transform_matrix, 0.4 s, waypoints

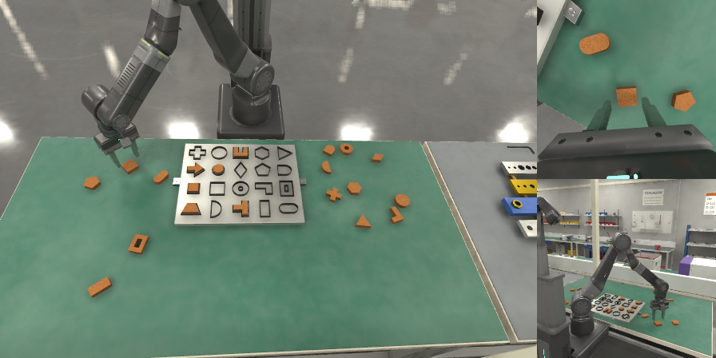R 334 -404 51, 0 0 -100, 68 -74 0, 54. Base. Camera 1004 -47 853, -59 9 -80, 6 100 7
matrix: 0.735 0.678 0.000 0.334 0.678 -0.735 0.003 -0.404 0.002 -0.002 -1.000 0.051; gripper: 0.054
base: 0.000 0.000 0.000

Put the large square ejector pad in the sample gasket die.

matrix: 0.735 0.678 0.001 0.334 0.678 -0.735 0.002 -0.404 0.002 -0.001 -1.000 0.022
